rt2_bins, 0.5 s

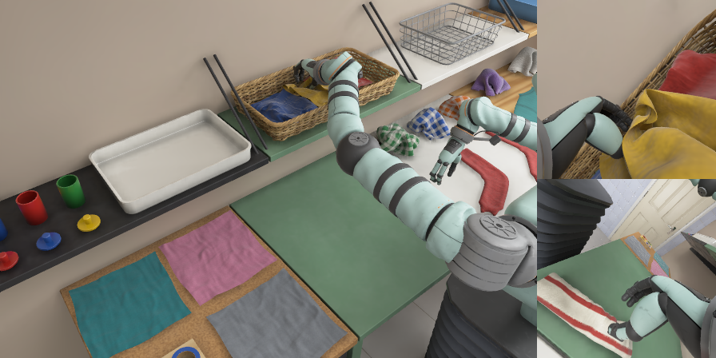R 426 -195 134, 0 0 -100, 1 100 0, 40, tips 12 13 104, 18 66 105, 3 66 105. L 777 45 374, 47 0 -88, -88 1 -47, 24, tips 13 -21 104, 18 -57 106, 4 -57 106. Base. Camera -146 796 1028, 64 -42 -65, -58 -81 -4

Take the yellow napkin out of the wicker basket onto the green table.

0 128 128 128 128 128 128 129 128 128 128 128 128 128 128 128 128 129 128 152 128 133 128 180 127 127 128 128 128 128 128 128 128 128 128 128
